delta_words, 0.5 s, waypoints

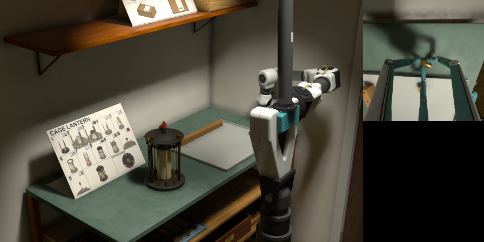R 424 1093 2530, -3 100 8, 34 9 -94, 18, tips 0 -16 199, 13 8 200, -13 7 200. Base. Camera 1108, 0 38 92, 100 0 0

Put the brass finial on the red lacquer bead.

R left 15 up 42 near 17 tipnear 2 ccw 5 close 15t500506498i490494496m511494496 B500500500
